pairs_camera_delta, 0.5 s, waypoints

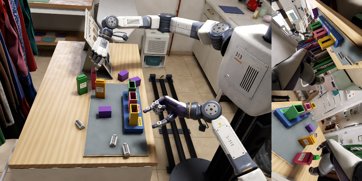R -204 -130 1161, -50 70 51, 9 63 -77, 44, tips 15 6 124, 15 87 125, 6 43 74, -10 40 66, -21 39 59. L 57 104 865, -90 41 -12, 37 60 -71, 44, tips 14 -6 124, 15 -87 125, 6 -43 74, -10 -40 66, -21 -39 59. Base. Camera 796, 9 -78 -62

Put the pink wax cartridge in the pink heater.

R: position x=-14 y=+28 z=+21 grip=-13 thumb thumb_x=+0 thumb_y=+10 thumb_z=+0 index index_x=+0 index_y=-10 index_z=+0 middle middle_x=+0 middle_y=+1 middle_z=+0 ring ring_x=+0 ring_y=+1 ring_z=+0 little little_x=+0 little_y=+0 little_z=-1 | L: position x=+0 y=+0 z=+0 grip=+1 thumb thumb_x=+0 thumb_y=+0 thumb_z=+0 index index_x=+0 index_y=+0 index_z=+0 middle middle_x=+0 middle_y=-1 middle_z=+0 ring ring_x=+0 ring_y=+0 ring_z=+0 little little_x=+0 little_y=+0 little_z=+0 | base forward=+0 left=-1 turn_left=+0.0
